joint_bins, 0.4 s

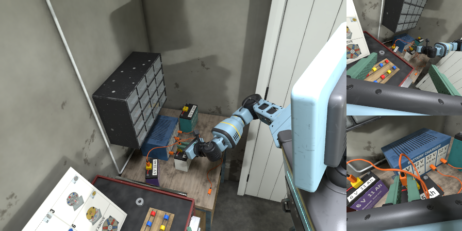R joints 42 68 -56 119 -9 -80 -79, 480 -466 165, 72 -55 -41, -61 -79 -1, 13. L joints 67 44 -36 114 -78 54 -20, 480 86 414, 23 -93 -28, -96 -27 12, 110. Torso joints 481. Base. Camera 397 331 1077, 10 -75 -66, -99 -5 -9

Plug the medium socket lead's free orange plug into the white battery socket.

124 136 129 125 129 138 134 0 128 128 128 128 128 128 128 255 128 128 128 128
